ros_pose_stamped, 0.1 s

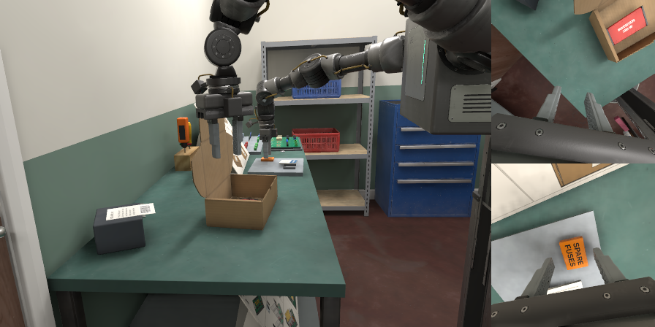R 605 -565 48, -1 0 -100, 1 -100 0, 66. L 544 249 241, 1 0 -100, -71 -71 0, 40. Base. Camera 329 950 396, 24 -94 -24, -97 -23 -4
right_pose: {position: {x: 0.6049, y: -0.5653, z: 0.0481}, orientation: {x: -1.000, y: -0.005, z: 0.004, w: 0.001}}
right_gripper: {position: 0.0657}
left_pose: {position: {x: 0.5440, y: 0.2492, z: 0.2406}, orientation: {x: 0.923, y: -0.384, z: 0.004, w: 0.001}}
left_gripper: {position: 0.0401}
base: {forward: 0.0000, left: 0.0000, turn_left: 0.000}

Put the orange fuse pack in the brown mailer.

right_pose: {position: {x: 0.6054, y: -0.5653, z: 0.0299}, orientation: {x: -1.000, y: -0.005, z: 0.002, w: 0.001}}
left_pose: {position: {x: 0.5441, y: 0.2491, z: 0.2406}, orientation: {x: 0.923, y: -0.384, z: 0.004, w: 0.001}}
